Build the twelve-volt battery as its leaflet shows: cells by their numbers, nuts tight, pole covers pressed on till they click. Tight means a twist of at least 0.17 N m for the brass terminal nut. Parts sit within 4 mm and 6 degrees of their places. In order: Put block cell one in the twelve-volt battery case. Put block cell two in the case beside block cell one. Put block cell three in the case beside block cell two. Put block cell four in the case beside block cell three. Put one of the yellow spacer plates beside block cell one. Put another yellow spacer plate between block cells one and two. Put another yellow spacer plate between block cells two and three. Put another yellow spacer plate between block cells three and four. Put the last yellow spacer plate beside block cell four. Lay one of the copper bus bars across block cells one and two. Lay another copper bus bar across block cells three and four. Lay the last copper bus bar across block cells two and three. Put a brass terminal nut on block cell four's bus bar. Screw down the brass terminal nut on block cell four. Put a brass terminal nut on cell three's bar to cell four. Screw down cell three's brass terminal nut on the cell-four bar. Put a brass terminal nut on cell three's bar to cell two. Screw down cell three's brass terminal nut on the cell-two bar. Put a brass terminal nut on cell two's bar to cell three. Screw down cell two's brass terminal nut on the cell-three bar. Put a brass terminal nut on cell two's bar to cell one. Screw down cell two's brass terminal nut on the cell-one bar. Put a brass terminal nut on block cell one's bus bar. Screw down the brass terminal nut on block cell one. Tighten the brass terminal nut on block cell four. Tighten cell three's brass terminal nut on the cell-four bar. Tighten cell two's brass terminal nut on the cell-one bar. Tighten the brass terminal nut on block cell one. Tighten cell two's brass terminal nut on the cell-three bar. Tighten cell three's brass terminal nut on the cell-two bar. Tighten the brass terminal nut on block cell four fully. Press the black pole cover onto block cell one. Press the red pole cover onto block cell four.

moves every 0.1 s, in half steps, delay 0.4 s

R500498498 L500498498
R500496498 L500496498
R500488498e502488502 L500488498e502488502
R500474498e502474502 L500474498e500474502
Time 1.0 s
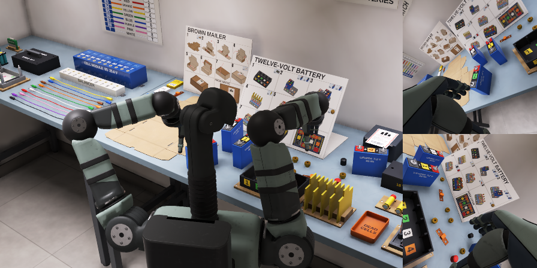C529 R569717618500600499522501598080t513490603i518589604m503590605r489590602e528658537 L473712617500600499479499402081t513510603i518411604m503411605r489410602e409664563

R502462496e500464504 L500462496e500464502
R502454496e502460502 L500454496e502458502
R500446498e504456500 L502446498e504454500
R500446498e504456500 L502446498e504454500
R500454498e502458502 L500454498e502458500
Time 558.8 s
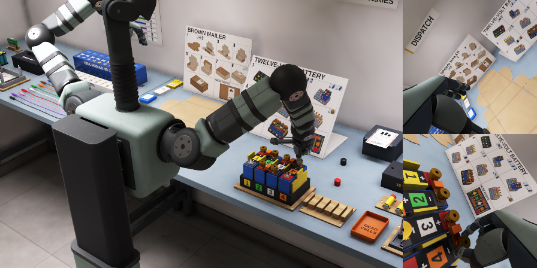C529 R564739623499600501525500597006t513526604i519552605m506537557r492534551e543637555 L429668714500600499438499422081t513510603i518411604m503411605r489410602e360640667

R504498496498560500500
R506500495500568500500m500501498r499501498
R506500495500568498500
R505500493500566498500
R507500489500554498500
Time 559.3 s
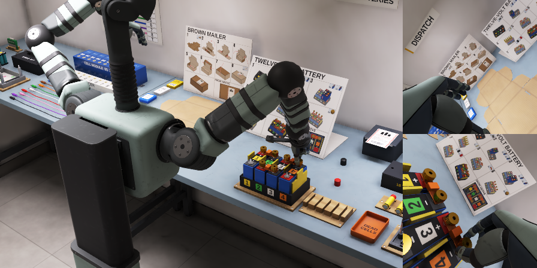C529 R562739623498600500547501588005t514527604i513552605m506537554r492534549e541634559 L429668714500600499438499422081t513510603i518411604m503411605r489410602e360640667

R507498487500530498500i503483493r500501499
R507498487498512498500
hold
R509500485
Rt500509497i501491497
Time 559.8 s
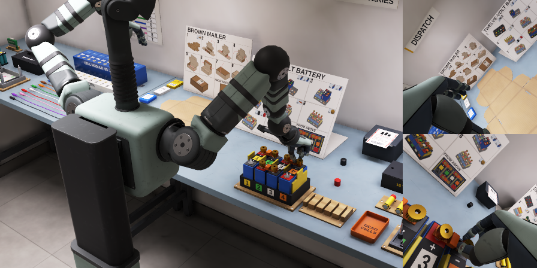C529 R562739624499600501583500556000t515531603i513549604m506538553r491535547e535631572 L429668715500600499438499422081t513510603i518411604m503411605r489410602e360640667

Rt499501500i499499500
Rt499500500i499500500
Rt499499500i499500500
Ri500500499
Rt500499499i500500499
Rt499496499i499504499
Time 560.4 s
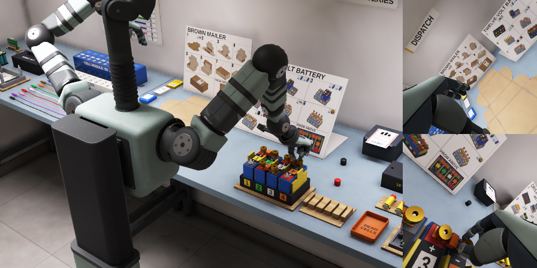C529 R562738624499600501583500555002t515529604i514551605m506538553r491536546e534631573 L429668714500600499438499422081t513510603i518411604m503411605r489410602e360640667

Rt498491500i498509500m500499504r500499504
Rt497490501i498509500m500498506r500499505
Rt497491501i499508500m500498506r500500506
R498498500500498500500t499496501i500502501m500500505r500499505
R498498500500494500500t499500501i500499501m500501504r500499504
R500498498500488500500
R502500496500480500500t500502500i500498500
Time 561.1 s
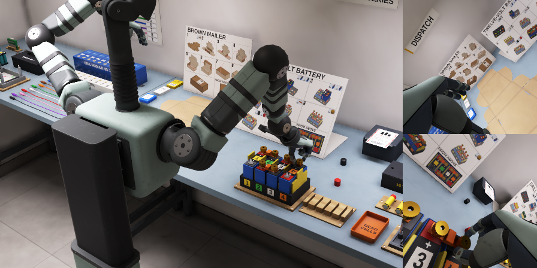C529 R564739622499600500584500554015t513520604i512560605m506536557r491535550e534631572 L429667714500600499438500422081t513510603i518411604m503411605r489410602e360640667

R500500496500464500500
R500500496500438500500e534522431
R502498498502424502500
R502498498502428500500
R502498498500436498500
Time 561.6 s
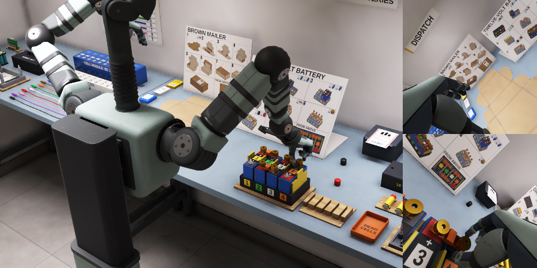C529 R563739623499600500576501565017t512518605i512560605m506536562r491534555e537631567 L429668714500600499438499422081t513510603i518411604m503411605r489410602e360640667

R500500498500440500500
R498500498500452500500
hold
R500498498500494500500
hold
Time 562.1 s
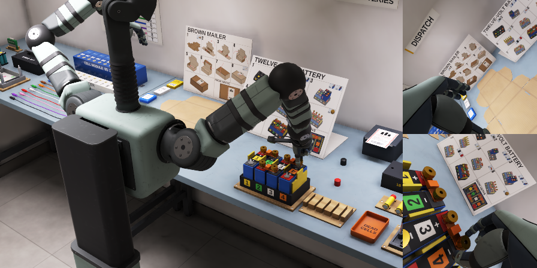C529 R564738623499600500524500597016t513519604i512560605m506537562r491534555e543637555 L429667714500600499438499422081t513510603i518411604m503411605r489410602e360640667

hold
Rt500502500i500497500
Rt500504500i500495500
R500500498t500504500i500495500
Rt500504500i500495500
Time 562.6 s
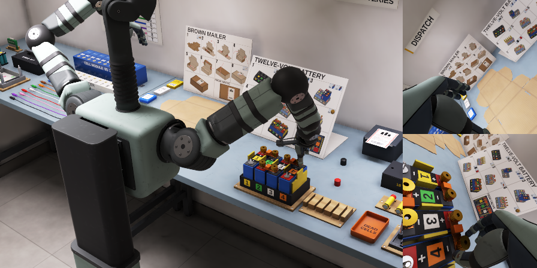C529 R564738623499600500508500600016t513519604i512560605m506537562r491534555e544638554 L429668714500600499438499422081t513510603i518411604m503411605r489410602e360640667

Rt500504500i501495500
Rt500504500
Rt500500499i500498500
Rt501507498i501491497
Rt501515495i502483494m500500497r500500498
Rt502521493i504478491
Rr500500498
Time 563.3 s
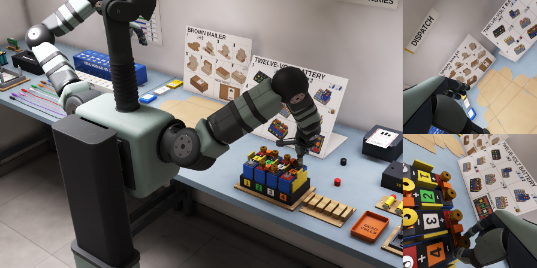C529 R564739623499600500508500600008t513524604i513553606m506537562r491534555e544638554 L429668714500600499438499422081t513510603i518411604m503411605r489410602e360640667

R498498496t502521492m500500497r500500498
Rt502520493i501479491r500500498
Rm500500497r500500498
Ri499478491m500500497r500500498
hold
R494498497500510500500t502520492i496478490m500500498r500501498
R496498496500534500500
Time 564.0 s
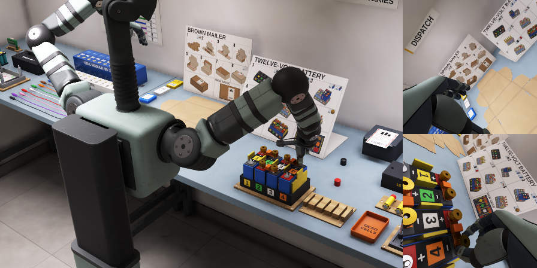C529 R564739623499600500508500600006t513526604i519552606m506537557r491534552e544638554 L429668714500600499438499422081t513510603i518411604m503411605r489410602e360640667

R496500498500552500500t504520493i498478490m500501498r500501498
R496498498500558500500
R498498498500558500500t509520493r500501498
R500498498500560500500
R500498496500550500500t514520492
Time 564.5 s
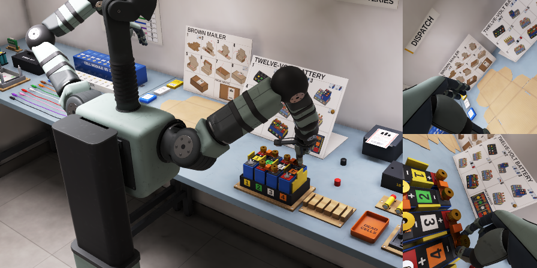C529 R564739622499600500525500597005t511526604i519552606m506537554r491535549e543636555 L429668714500600499438499422081t513510603i518411604m503411605r489410602e360640667

R500498496500526500500
R502498496t516521492
Rt507519492i501480491
Rt498511496
Rt499506498i501489496
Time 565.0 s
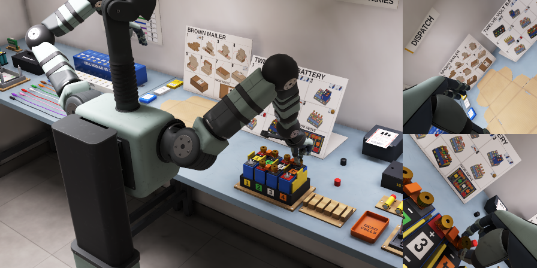C529 R563739623499600501567500574005t510526604i516551605m506538553r491536547e538632564 L429668714500600499438499422081t513510603i518411604m503411605r489410602e360640667

Rt501501500i502498500
Rt501500500i501500500
Rt501499500i501500500
Ri501500499
Rt499498500
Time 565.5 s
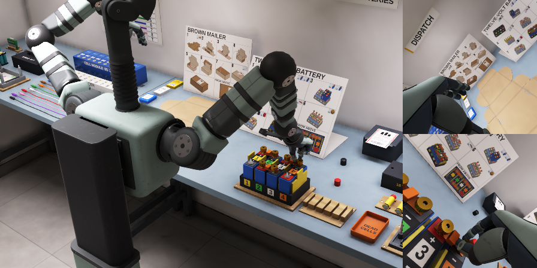C529 R563738624499600501567500574000t520532602i514549605m506538552r491536547e538632564 L429668714500600499438499422081t513510603i518411604m503411605r489410602e360640667

Rt499495500i501502499
Rt494489502i499506500m500499504r500499504
Rt491486502i499508500m500499505r500498505
Rt489487502i496507500m500500506r500498506
R500498498500498500500t494494501i497503500m500500505r500499505
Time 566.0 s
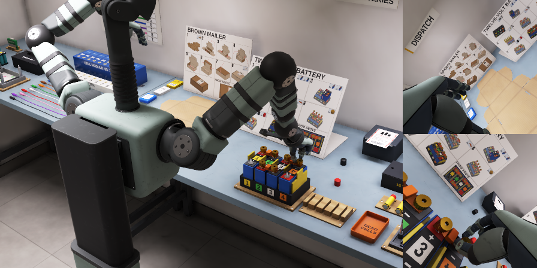C529 R563738623499600500568500573002t522531602i516553605m506538552r491536547e538632564 L429668714500600499438499422081t513510603i518411604m503411605r489410602e360640667

R498498500500494500500t498500500i498500500m499500505
R498498500500488500500t501503500
R500498498500480500500r500500501
R500500496500464500500i500499500m500500501
R500500496500438500500
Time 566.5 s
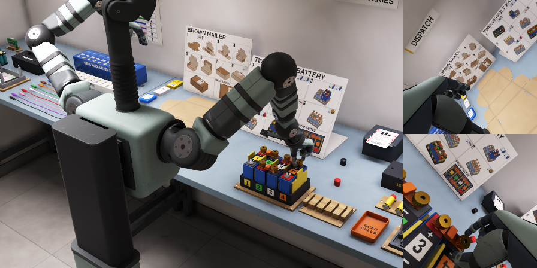C529 R564739622499600500567501574020t512516605i513561605m506537559r491534554e538632563 L429668714500600499438499422081t513510603i518411604m503411605r489410602e360640667

R502498498502430500500e524528460
R502498498502450500500
R500500498500474500500
hold
hold
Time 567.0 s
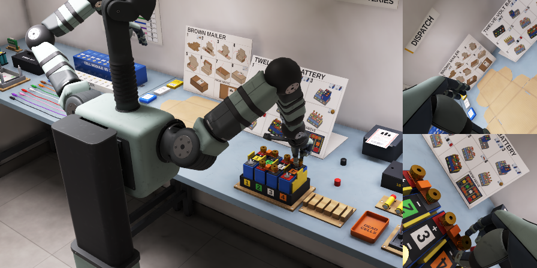C529 R563738623499600500537501593017t513519604i513560605m505536562r491534555e542636555 L429668714500600499438499422081t513510603i518411604m503411605r489410602e360640667

hold
hold
Rt500503500i500498500
Rt500505500i500496500
hold
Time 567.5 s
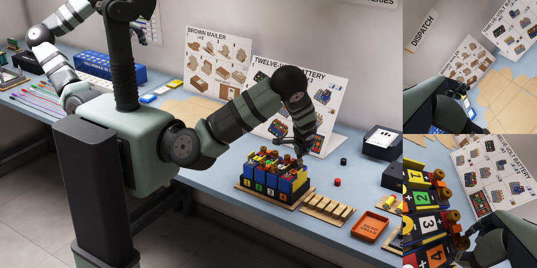C529 R564738623499600500520500598017t513519604i513560605m505536562r491534555e543637554 L429668714500600499438499422081t513510603i518411604m503411605r489410602e360640667

Rt500504500i500496500
Rt500504500i500496500
Rt500504500i500496500
Rt500499500i500496500
Rt500507498i500494498
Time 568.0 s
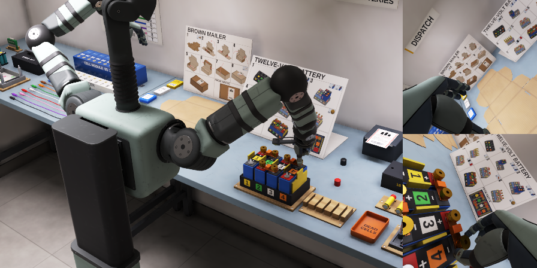C529 R564738623499600500520500598011t513523604i513557605m505536562r491534555e543637554 L429668714500600499438499422081t513510603i518411604m503411605r489410602e360640667

Rt501515495i502486495m500500498r500500498
Rt502523492i503480492m500500497
Rr500500497
Ri503480492m500500497
Rt503521492r500500498
Rm500500497r500500498
hold
Rm500500497r500500498
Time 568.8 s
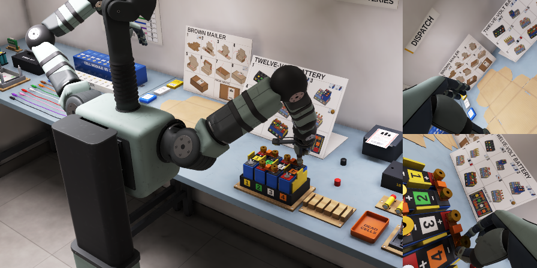C529 R563739623499600500520500598006t512526604i513553605m505537559r491534552e543637554 L429668714500600499438499422081t513510603i518411604m503411605r489410602e360640667

R500498498500512500500
R500500498500534500500m500500498r500501498
R498500498500552500500
R500498496500560500500m500501498r500501498
R500498496500560500500
R502500496500560500500t509521492r500501499
R496498498502548500500
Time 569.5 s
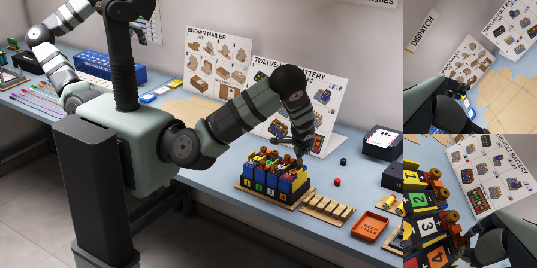C529 R563739623499600500530500595006t511526604i513553605m505537555r491534549e543636555 L429668714500600499438499422081t513510603i518411604m503411605r489410602e360640667

R494498499500526500500
hold
R494498501500500500500t510520493
hold
hold
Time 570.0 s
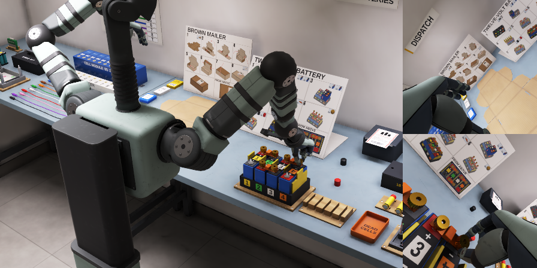C529 R564739622499600501575500566005t508527603i513552605m505538553r491536547e537632567 L429668714500600499438499422081t513510603i518411604m503411605r489410602e360640667

R494498501500498502500t506511497i501490497
R494498501500494502500t500501500i500499500
R494498501500486500500t500499500i500501500
R496498500500478500500
R498496498500464502500t501500500i500500499
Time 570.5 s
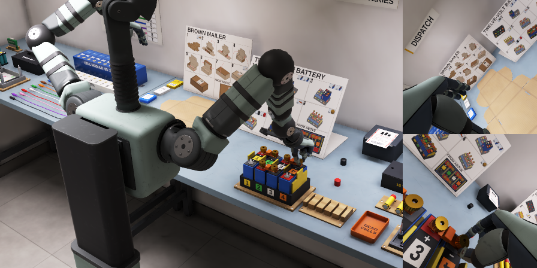C529 R564739622500600501576500565005t508527604i513552605m505538553r491536547e537631567 L429668714500600499438499422081t513510603i518411604m503411605r489410602e360640667

R498494498500454500500t501499500
R498496498500466500500t501496500i500503500
Rt503492500i500506500m500499504r500499504
Rt504494500i500507500m500498506
Rt504496500i500504500m500499506r500499505
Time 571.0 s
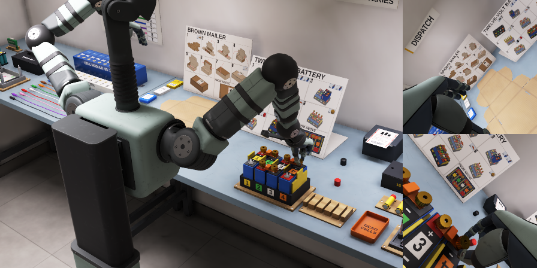C529 R563738622499600501557500582009t507525604i513556605m505538553r491536547e540633560 L429668714500600499438499422081t513510603i518411604m503411605r489410602e360640667

R500496498i500500501m500500505r500499505
R500490498m500501504
R500482496i500498500
R500486496t501500501
Rm500500501r500500501
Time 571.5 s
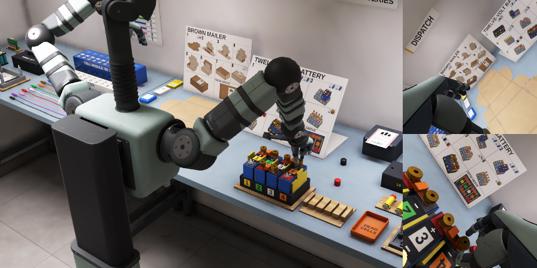C529 R563738623499600500552500586018t512518604i512562605m505536559r491534553e540634559 L429668714500600499438499422081t513510603i518411604m503411605r489410602e360640667

hold
hold
hold
Rt500497500i500504501m500500503
Rt500489501i502513502m499504519
Rt500479500i504522501m498524537
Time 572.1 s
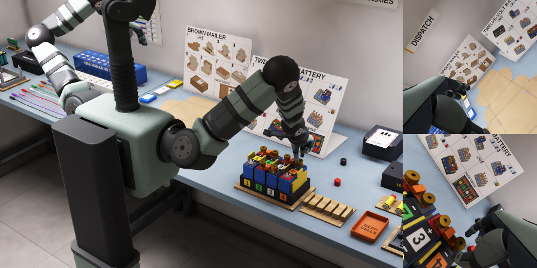C529 R563735622499600500552500585018t513518605i513560605m505537562r491534555e539632558 L429668714500600499438499422081t513510603i518411604m503411605r489410602e360640667

Rt500476499i504521499m499543539
Rt500481497i505517497m501545524
Rt500489498i504509498m502533508
Rm501517500
hold
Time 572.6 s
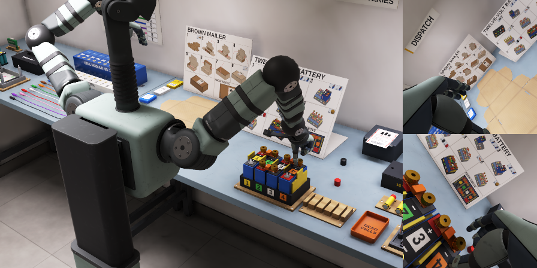C529 R563735622499600500552500585055t512500606i516581607m503555598r491534556e539632558 L429668714500600499438499422081t513510603i518411604m503411605r489410602e360640667

R500496498t500503501i501496501m500499499
R502480500t500506501i500492501m500493500e495494492
R509462505500502500500t500510501i500490501m500490500e489486493
R530460523500508500500t500511500i500490500m500489500e491490513
R556470543500512500500t500511500i500490500m500489500
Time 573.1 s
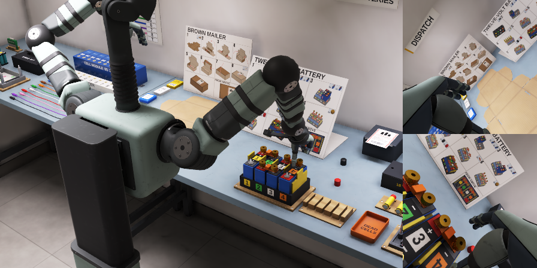C529 R563735622499600500552500585080t512490603i520589604m505589605r491534556e539632558 L429668714500600499438499422081t513510603i518411604m503411605r489410602e360640667

R580486561500518500500t500511500i500489500m500488500
R597498573500522500500t500511500i500489500m500488500
R604512579500522500500t500511500i500490500m500490500
R599524575500522498500t500508499i500497499m500497499r500500499
R590538566502520498500t500499500i500499500m500499500r501500500
